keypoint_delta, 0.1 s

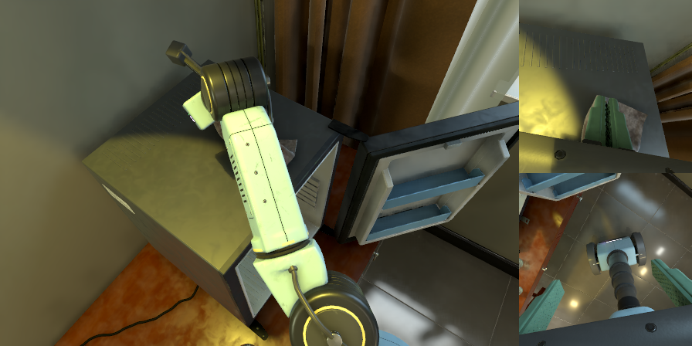R 442 475 244, 0 100 0, 99 0 17, 110. L -110 440 453, -30 71 64, 80 -19 58, 3. Camera 1785, -5 83 55, 100 6 0

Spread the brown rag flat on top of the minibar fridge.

R500500500 L467510483511498506504502501
